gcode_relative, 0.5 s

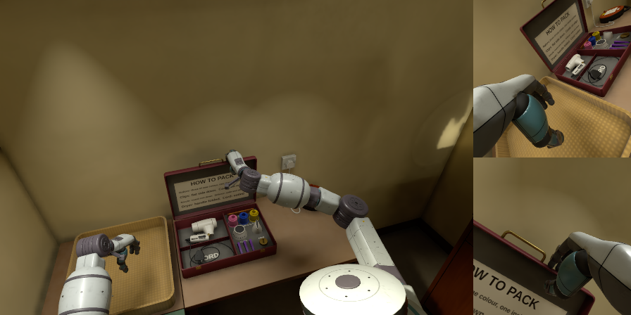R 1000 91 392, 71 1 -70, 70 2 71, 31, tips 21 33 153, 30 83 155, 6 85 155. L 700 613 225, 0 0 -100, -91 42 0, 66, tips 22 -15 154, 30 -101 155, 5 -101 154. Base. Camera -149 355 1249, 80 -21 -57, -27 -96 -3

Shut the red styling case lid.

T1 G91 G1 X-17.0 Y0.4 Z9.5 A0.2 B1.5 C0.1 S23.5
T1 M100 (middle) 0.9 -2.0 -1.3
